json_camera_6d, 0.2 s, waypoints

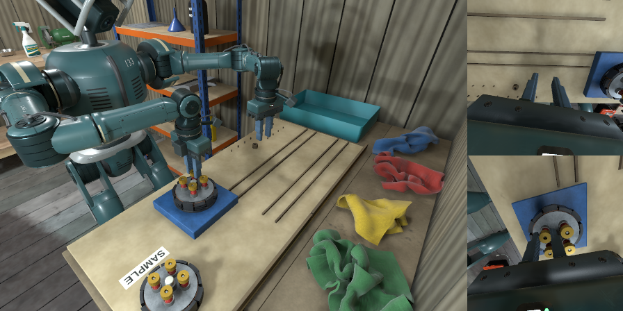R -115 45 733, 1 83 56, 75 37 -55, 22. L 97 -68 819, 1 83 55, -79 35 -51, 28. Base. Camera 567, -1 -83 -56
{"right": {"position": [-0.115, 0.045, 0.733], "rotation": [0.662, -0.425, 0.617, 0.749, 0.368, -0.550], "gripper": 0.022}, "left": {"position": [0.097, -0.068, 0.819], "rotation": [0.617, 0.429, -0.659, -0.787, 0.347, -0.510], "gripper": 0.028}, "base": [0.000, 0.000, 0.000]}

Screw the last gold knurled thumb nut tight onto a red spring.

{"right": {"position": [-0.115, 0.045, 0.731], "rotation": [0.196, -0.550, 0.812, 0.980, 0.106, -0.166], "gripper": 0.028}, "left": {"position": [0.097, -0.068, 0.820], "rotation": [0.615, 0.432, -0.660, -0.788, 0.345, -0.510], "gripper": 0.028}, "base": [0.000, 0.000, 0.000]}
